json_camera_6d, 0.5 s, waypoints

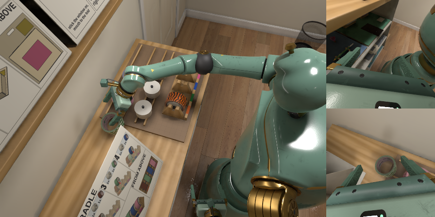R -222 11 947, -58 60 55, -33 -79 52, 110. L 185 344 987, -3 -52 85, 100 0 3, 110. Camera 1823, -1 -51 -86
{"right": {"position": [-0.222, 0.011, 0.947], "rotation": [-0.747, -0.117, -0.655, -0.328, -0.791, 0.516], "gripper": 0.110}, "left": {"position": [0.185, 0.344, 0.987], "rotation": [0.018, -0.855, -0.518, 0.999, 0.000, 0.035], "gripper": 0.110}}

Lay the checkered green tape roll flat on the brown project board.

{"right": {"position": [-0.238, 0.055, 1.009], "rotation": [-0.664, 0.032, -0.747, -0.450, -0.815, 0.365], "gripper": 0.110}, "left": {"position": [0.185, 0.343, 0.987], "rotation": [0.018, -0.855, -0.518, 0.999, 0.000, 0.035], "gripper": 0.110}}
